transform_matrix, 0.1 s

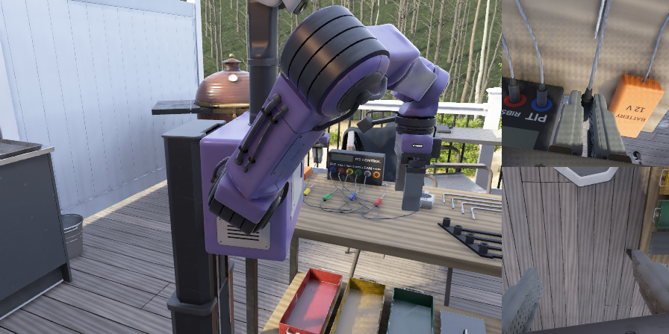R 349 -80 299, 0 0 -100, 0 100 0, 94. L 126 807 108, 5 21 -98, -98 19 0, 12. Base. Camera 219 -807 563, -23 93 -29, 97 24 -1
right matrix: -1.000 0.000 0.000 0.349 0.000 1.000 -0.001 -0.080 0.000 -0.001 -1.000 0.299; gripper: 0.094
left matrix: -0.186 -0.981 0.045 0.126 -0.959 0.192 0.210 0.807 -0.215 -0.004 -0.977 0.108; gripper: 0.012
base: 0.000 0.000 0.000

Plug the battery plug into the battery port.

right matrix: -1.000 0.000 0.000 0.350 0.000 1.000 0.000 -0.080 0.000 0.000 -1.000 0.299
left matrix: -0.187 -0.981 0.044 0.186 -0.960 0.192 0.203 0.783 -0.208 -0.004 -0.978 0.118; gripper: 0.000
